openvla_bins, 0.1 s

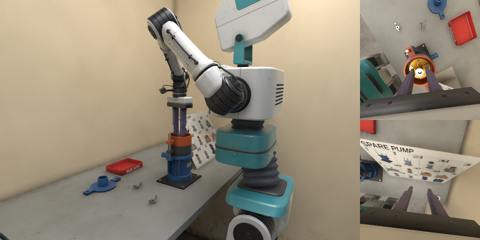R 197 -52 1371, -1 99 16, 52 -13 84, 50. L -3 58 1061, 0 99 16, -63 -13 76, 36. Base. Camera 457, 1 -99 -16

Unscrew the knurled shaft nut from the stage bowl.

128 128 128 128 128 128 99 128 128 128 128 168 135 71 128 128 128
